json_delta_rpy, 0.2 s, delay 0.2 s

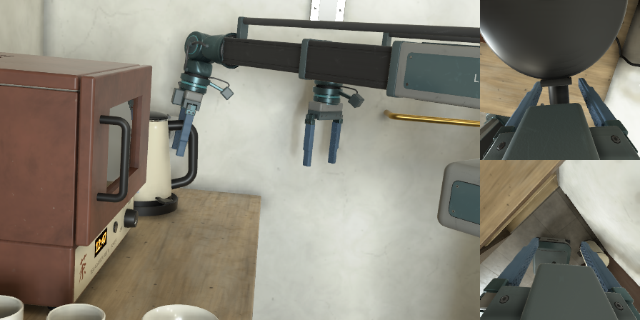R 653 -58 139, 0 0 -100, 0 -100 0, 80. L 867 201 142, 9 15 -98, 88 -48 0, 69. Camera -239 1028 404, 72 -67 -20, -67 -74 8

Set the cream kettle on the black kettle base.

{"left": {"position": {"x": -18.4, "y": -31.7, "z": 0.3}}}
